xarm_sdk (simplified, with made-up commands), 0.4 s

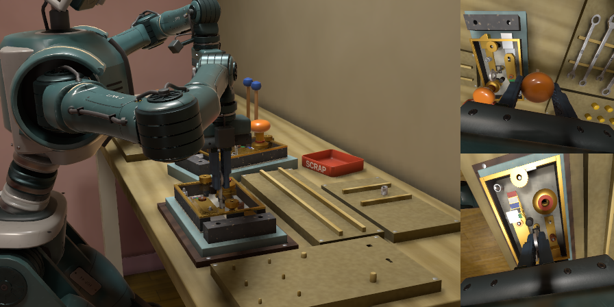R 319 -203 71, 0 0 -100, 98 19 0, 7. L 340 232 148, 0 0 -100, -20 98 0, 51. Base. Camera 201 -1373 460, 11 96 -27, 99 -13 -3
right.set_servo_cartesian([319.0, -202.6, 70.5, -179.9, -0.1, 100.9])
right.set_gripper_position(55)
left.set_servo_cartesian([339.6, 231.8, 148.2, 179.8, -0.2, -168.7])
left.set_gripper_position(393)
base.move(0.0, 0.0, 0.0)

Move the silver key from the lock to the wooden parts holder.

right.set_servo_cartesian([318.8, -203.1, 74.0, -179.8, 0.0, 100.9])
right.set_gripper_position(0)
left.set_servo_cartesian([339.6, 231.8, 148.8, 179.8, -0.2, -168.7])
left.set_gripper_position(316)
